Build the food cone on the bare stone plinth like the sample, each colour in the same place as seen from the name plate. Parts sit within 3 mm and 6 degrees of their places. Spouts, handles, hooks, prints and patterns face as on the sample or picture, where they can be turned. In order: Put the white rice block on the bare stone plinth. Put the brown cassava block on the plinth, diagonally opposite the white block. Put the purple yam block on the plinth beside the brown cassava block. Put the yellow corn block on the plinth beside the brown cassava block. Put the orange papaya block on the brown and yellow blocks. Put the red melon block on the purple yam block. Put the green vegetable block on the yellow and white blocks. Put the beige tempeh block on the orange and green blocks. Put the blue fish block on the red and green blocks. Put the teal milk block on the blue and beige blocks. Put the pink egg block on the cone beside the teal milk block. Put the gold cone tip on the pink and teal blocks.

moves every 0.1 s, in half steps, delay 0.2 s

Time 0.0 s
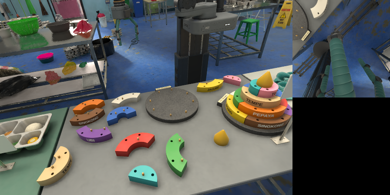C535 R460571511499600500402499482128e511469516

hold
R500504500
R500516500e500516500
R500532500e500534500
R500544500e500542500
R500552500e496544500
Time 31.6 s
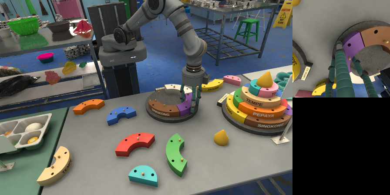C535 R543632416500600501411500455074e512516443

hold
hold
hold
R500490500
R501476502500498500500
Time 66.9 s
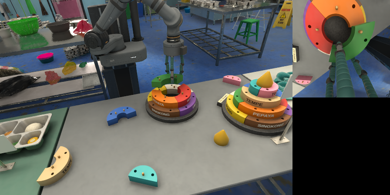C535 R527610452501600498402500480065e478504464

hold
hold
hold
hold
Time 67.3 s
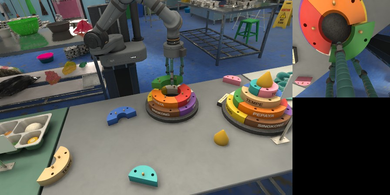C535 R527612453501600498402501481065e479506464

R501508497501500502500
R503516497
R503524497
R502528495
R500524496
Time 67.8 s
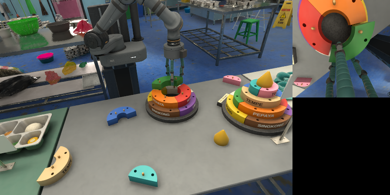C535 R527614453500600499402500481065e480507464

R499516498
R500514500
R500514500
R500510500
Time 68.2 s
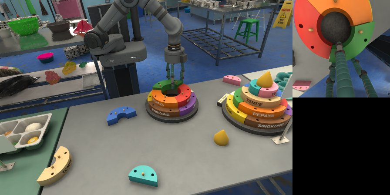C535 R528619452500600499402500481065e482510463

R500508500
hold
hold
R500502500500500500515
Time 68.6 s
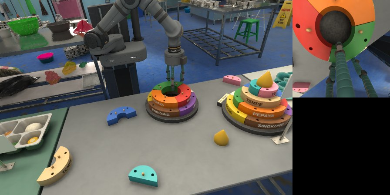C535 R528622452501600499402500481065e483511463

hold
hold
hold
hold
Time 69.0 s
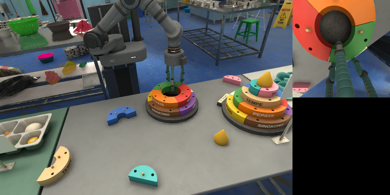C535 R527622452501600499402501481072e483511463

hold
R500488500
R500474500500502500500
R500454500500504500500
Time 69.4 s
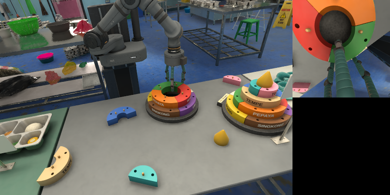C535 R528623452501600499402501481080e483511463

R497440497500506500507
R486438488501510502500
R474444478501514502500
R454464463501516502500
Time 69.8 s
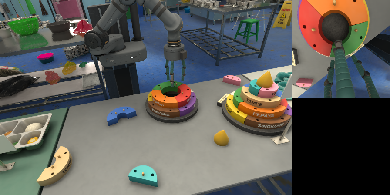C535 R527613452501600499401501484081e480506463

R437484448500518500500
R427500439502518499500
R419508434501518502500
R418512432501518502500
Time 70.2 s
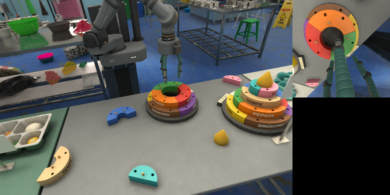C535 R518605444501600499400501496087e470500461

R418512432500518500500
R418510432500518500500
R418510432500518500500
R418512432498518501500
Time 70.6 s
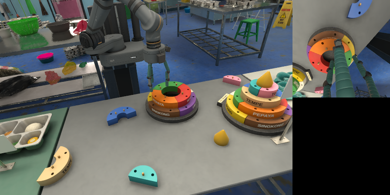C535 R500607429501600500400501510087e459499454

R418512432499518503500
R418510432501518502500e455514469
R418510432500518500500
R417510430498518501500
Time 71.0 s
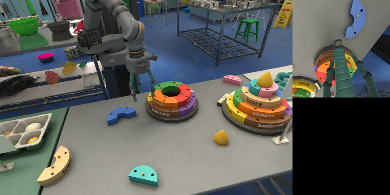C535 R481609414500600500403500523087e449500448

R417512430498520501500
R418512432498518501500
R418510432498518501500
R418510432498518501500
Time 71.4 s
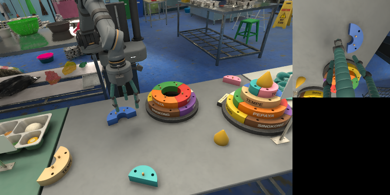C535 R463612399500600500407500537087e439504440

R417512430498518501500
R420512432500518500500
R420512432500518500500
R418512432499518503500
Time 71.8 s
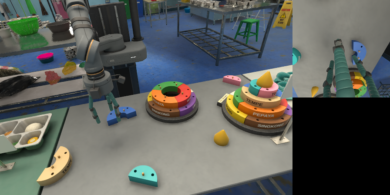C535 R444614384500600500413500550087e429509431

R417512430497518503500
R419510430498518501500
R417512430498518501500
R420516432498518501500
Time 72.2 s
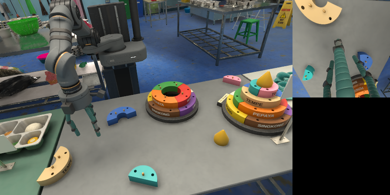C535 R426617369500600501421499561087e421517421

R426518436498516501500
R439522447498512501500
R455526460497508503500
R475524476497506503500
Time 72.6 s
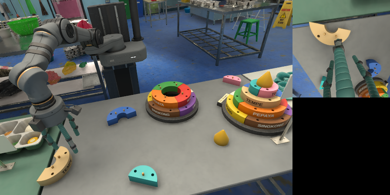C535 R408620355501600501430499571087e414531410

R491518489
R496510495
hold
R499502498
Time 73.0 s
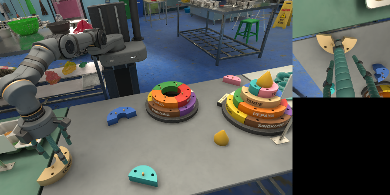C535 R402625349500600501434499575087e412542406

hold
hold
hold
R500520504
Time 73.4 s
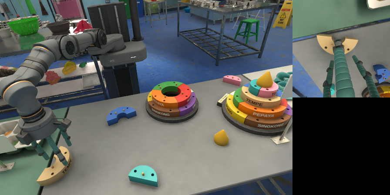C535 R401625349499600500434499575087e412542406

R500538506499500498500
R500548504
R500544500500500500460e496534500
R500532500500500500460e496528500
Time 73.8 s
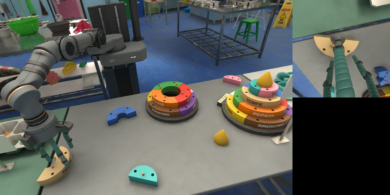C535 R401631350500600500433500575087e412543406

R500518500500500500460
R500508500500500500460
R500504500500500500460
R500502500500500500460
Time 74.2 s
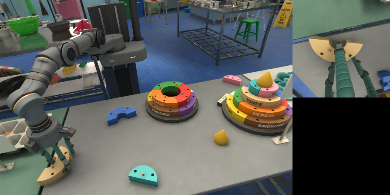C535 R401637350500600500434500575069e411548406

R500502500500500500490
R500502500500500500490
R500502500500500500490
hold
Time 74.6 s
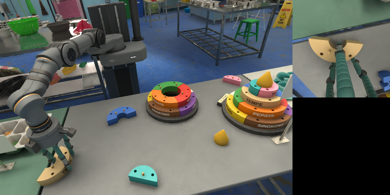C535 R401637350500600500434500575064e411549406

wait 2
R503492501500498500500
R506482504500494500500
R517468510500482500500
R531460522499468498500
R549458534499452498500
